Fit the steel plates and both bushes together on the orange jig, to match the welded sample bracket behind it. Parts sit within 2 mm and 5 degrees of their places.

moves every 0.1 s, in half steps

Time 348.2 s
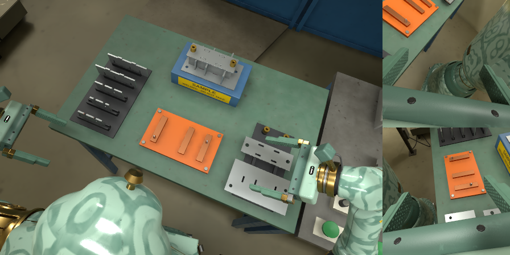C568 R546646288424555534538495592110e602675229 L424661303583552480494473404110e359689273

R500498500
hold
hold
hold
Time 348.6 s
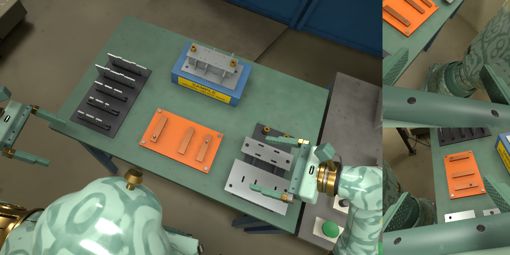C568 R546646288424555534538495592110e602675229 L424661303583552480495473404110e359689273

B501503493
B503510477
B505517461
B506521454
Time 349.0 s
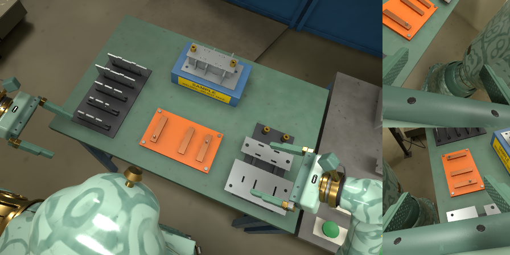C568 R548646284427555541546495589110e599675222 L427661310581553474487473405110e360689282

B506520456
B504514468
hold
hold
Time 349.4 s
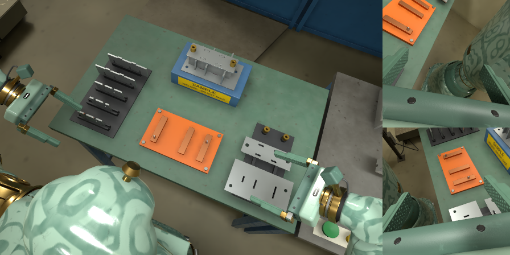C568 R548646280430555546552495585110e594675213 L430661315579552468479473406110e361689295

hold
hold
hold
hold
